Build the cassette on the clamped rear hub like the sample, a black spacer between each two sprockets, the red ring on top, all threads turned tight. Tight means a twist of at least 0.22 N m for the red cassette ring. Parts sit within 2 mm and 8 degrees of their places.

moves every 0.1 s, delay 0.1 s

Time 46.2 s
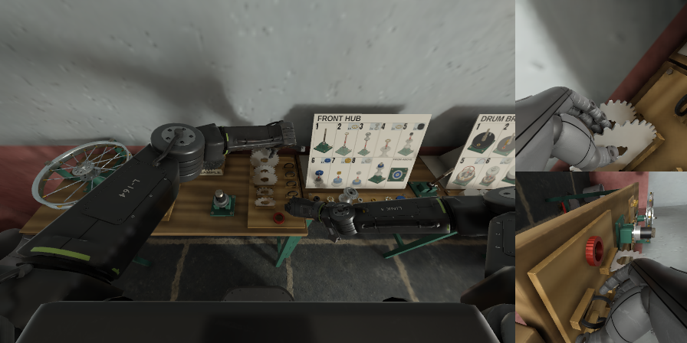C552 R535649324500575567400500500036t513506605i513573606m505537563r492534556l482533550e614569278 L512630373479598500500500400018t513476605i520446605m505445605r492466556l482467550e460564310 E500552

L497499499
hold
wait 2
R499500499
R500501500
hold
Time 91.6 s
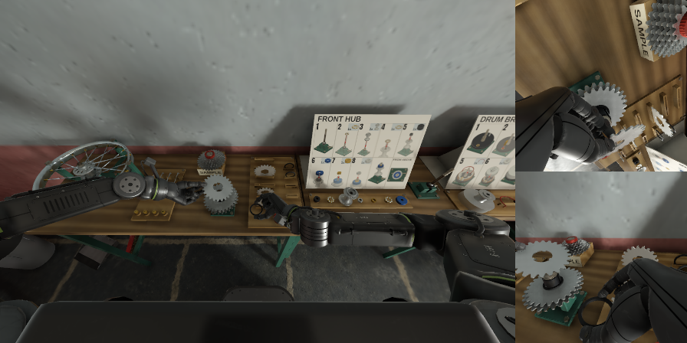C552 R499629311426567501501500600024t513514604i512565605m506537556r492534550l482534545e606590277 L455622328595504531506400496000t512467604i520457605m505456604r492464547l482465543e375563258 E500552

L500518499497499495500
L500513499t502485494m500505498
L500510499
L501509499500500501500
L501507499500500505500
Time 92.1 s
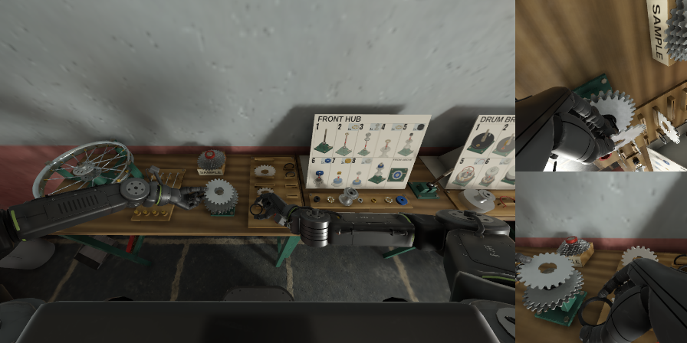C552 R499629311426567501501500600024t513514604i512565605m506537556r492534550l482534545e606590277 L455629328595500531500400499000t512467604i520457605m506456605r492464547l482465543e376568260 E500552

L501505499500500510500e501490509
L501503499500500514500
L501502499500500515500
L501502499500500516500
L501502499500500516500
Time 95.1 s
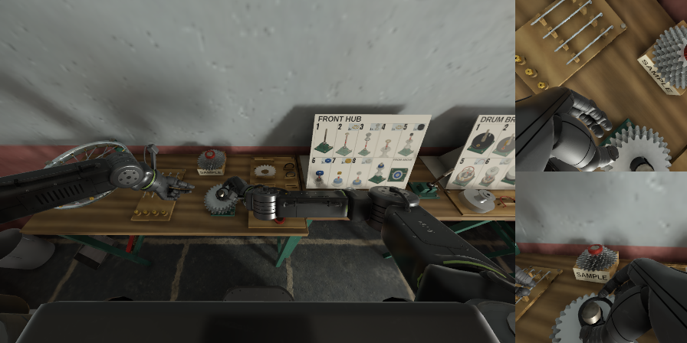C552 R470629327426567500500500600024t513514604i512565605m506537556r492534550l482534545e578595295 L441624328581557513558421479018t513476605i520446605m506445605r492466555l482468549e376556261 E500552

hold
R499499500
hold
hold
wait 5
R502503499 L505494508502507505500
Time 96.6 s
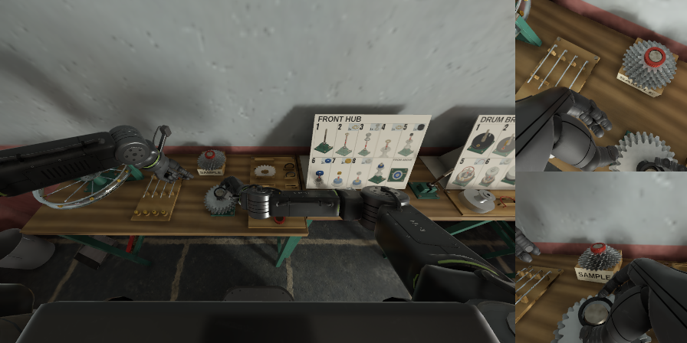C552 R467632329426567501501500600024t513514604i512565605m506537556r492534550l482534545e574596295 L443615335567574496564440453018t513476605i520446605m506445605r492466555l482468550e379552269 E500552

R501507498 L511487518507523518500e518487528
R501507499 L512486518507522518500
R502509500 L512486520507521517500
R501510500e498501497 L512486520506519515500
R501508499 L510490514504513510500
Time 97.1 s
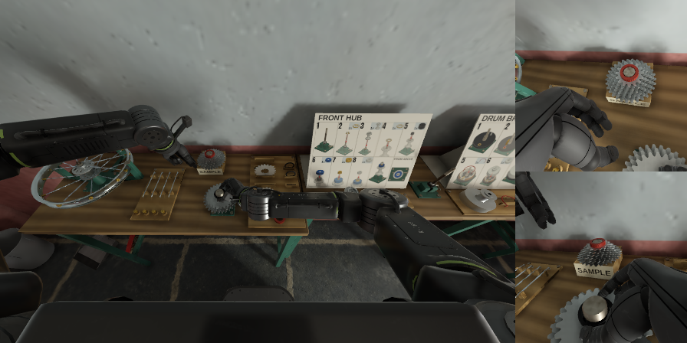C552 R467634328426567501501500600024t513514604i512565605m506537556r492534550l482534545e574597294 L446609343543589486558461428018t513476605i520446605m506445605r492466555l482468550e385546280 E500552

L506494507503507505500
hold
L500499500
hold
hold
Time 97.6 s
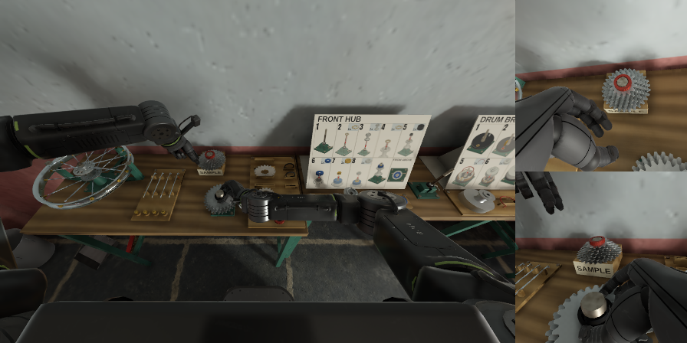C552 R467637329426567501501499600024t514514604i513565605m506537556r492534550l482534545e573598294 L448609346536592485553467422018t513476605i520446605m506445605r492466555l482468550e389545284 E500552

Rt499503500i500497500 L501499499
Rt499500500i500500501
Rt500499500i500501500
Rt500498500i500502500
Rt500498500i500503499
Rt499497500i499504500
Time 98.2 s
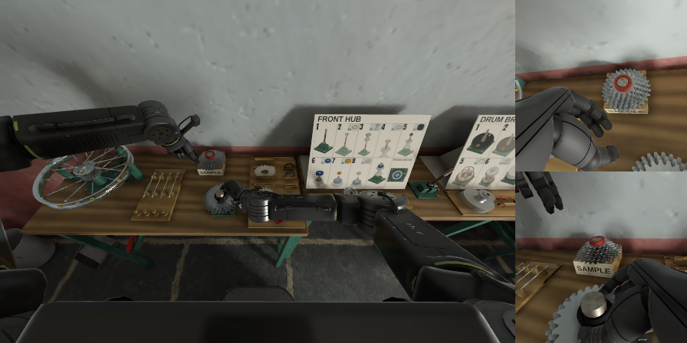C552 R467637329426567501501499600026t514512604i513565606m506537556r492534550l482534545e573598294 L448609346536592485553467422018t513476605i520446605m506445605r492466555l482468550e389545284 E500552

Rt498492500i499509500m500500503r500500502l500500501
Rt498491500i499510500m500500505r500499502l500498502
Rt498492500i499509500r500499503l501498503
Rt497494499i499506499m500500504
Rr500500502
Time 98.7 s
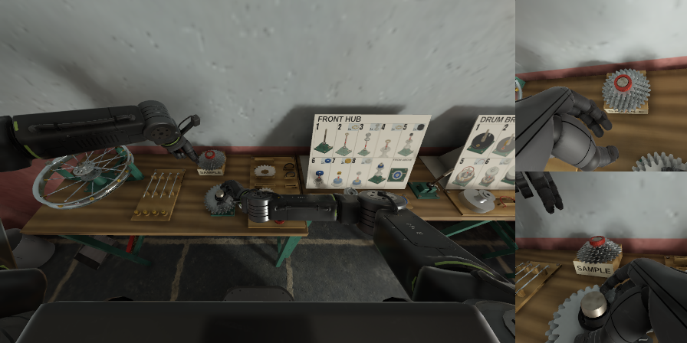C552 R467637329426567501501499600039t514504605i513575606m506537560r492533553l482532547e573598294 L448609346536592485553467422018t513476605i520446605m506445605r492466555l482468550e389545284 E500552

R501500499t498504500i499498500r500500502l500501502
R502494499t499509501i500494501m500500498r500501500l500501500
R504485499i500493501r500500498l500501499
R511478504502497498500m500500497l500500498
R524476510506493493500t500503500i500497500m500500497r500500498l500500498
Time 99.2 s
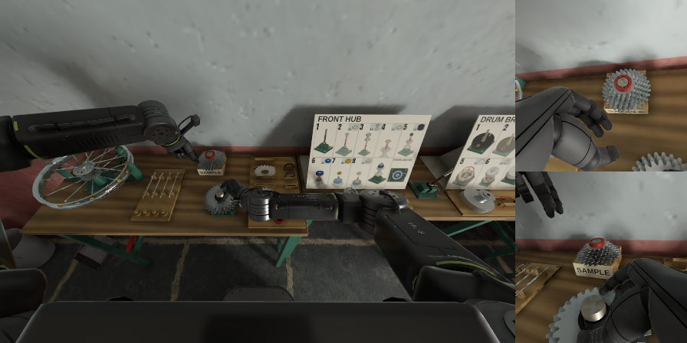C552 R468634329426567501501499600031t513511605i513571606m506537560r492534553l482533548e574598294 L448609346536592485553467422018t513476605i520446605m506445605r492466555l482468550e389545284 E500552

R534479517511488489500t500494499i500503499m500500503r500500502l500500501e529462513
R540485520515485485500e531457512
R540490521518483483500e528456510
R538493520519482481500t500498500i500501500r500500502l500500501e524458507
R535495518518481481500l500500501
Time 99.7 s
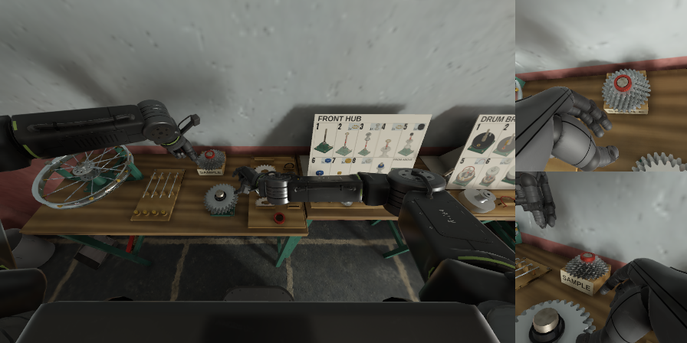C552 R482628336439579502481483597036t513506604i513573605m506537562r492534555l482533549e584583298 L447608346536592485553467422018t513476605i520446605m506445605r492466555l482468550e388544284 E500552

R533497517518481481500l500500501
R532498515518481481500
R531500514519481481500
R531501513519481481500 L508499501500501501500
R530502512519482481500 L521499504501503503500
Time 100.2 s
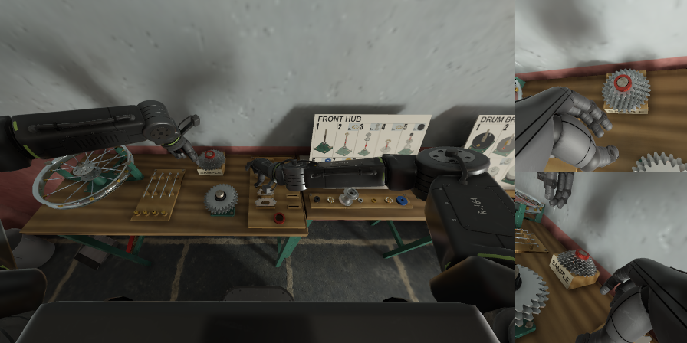C552 R496628343461591512449468580037t513506604i513573605m506537562r492534556l482533550e592569300 L448609346536592485553467422018t513476605i520446605m506445605r492466555l482468550e388545284 E500552

R530504511518482481500 L537499508502507506500
R530505510518482480500 L552499511503511509500
R531507509518481480500 L561500512504514511500e552487541
R531508509518481481500 L564502512505516512500e560484540
R532509508518481481500 L564505512506518514500e565488537
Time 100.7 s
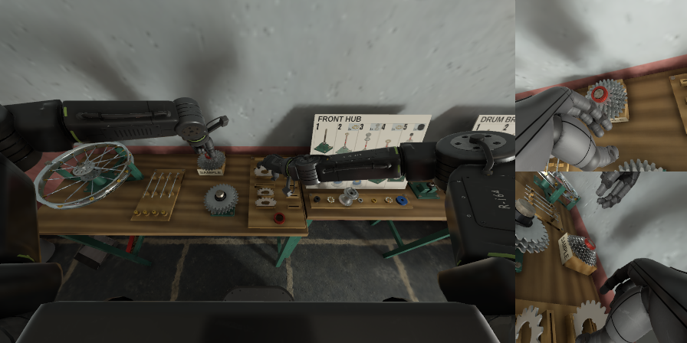C552 R509630349482594530421468553037t513506604i513573605m506537562r492534556l482533550e595559299 L465609350524596484546474415018t513476605i520446605m506445605r492466555l482468550e400543295 E500552

R532511508519481481500 L564508512507520515500e566495532
R533512507519482481500 L563512512507520515500e568503528
R535514508519482481500 L562517512507520515500e570508523
R537517509518482481500 L561520511507520514500
R539521511518481481500 L560523511506519514500
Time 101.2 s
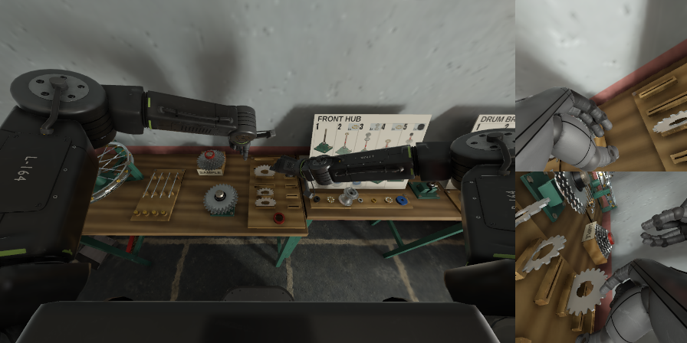C552 R523635354496585552404482522037t513506604i513573605m506537562r492534556l482533550e599556297 L490614356498599489523490403018t513476605i520446605m506445605r492466555l482468550e427540308 E500552

R536526512516484483500 L556528510506517513500
R528530512512488487500 L552532510505515511500
R517531510508493491500e500520496 L540535508505512508500e545541500
R508527508e496528498 L524536505e528544497
R501519505e496522498 L508534502502504502500e511542497
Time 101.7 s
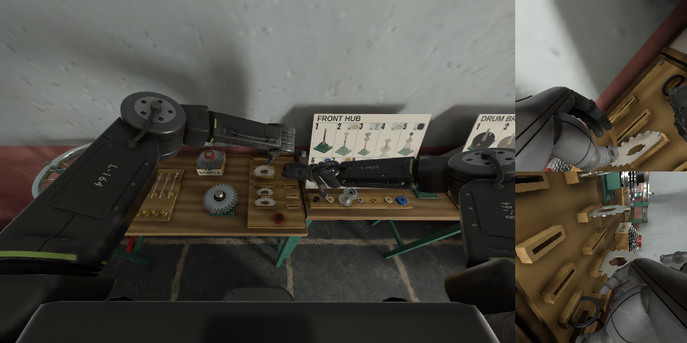C552 R535646359500575567400499501037t513506604i513573605m506537562r492534556l482533550e601563293 L511626361480598498502499400018t513476605i520446605m506445605r492466555l482468550e453550312 E500552

Re498515498 L499528500e500536496
L496520499e497527497
hold
hold
hold
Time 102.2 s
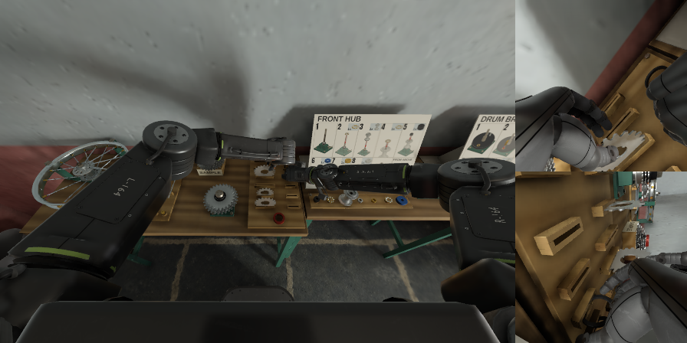C552 R536650360501574567400500501037t513506604i513573605m506537562r492534556l482533550e601569293 L512636361479598500500500400018t513476605i520446605m506445605r492466555l482468550e455564311 E500552

hold
hold
R499499499
L498499499
R498499499 L497499499
R497499500 L496499499
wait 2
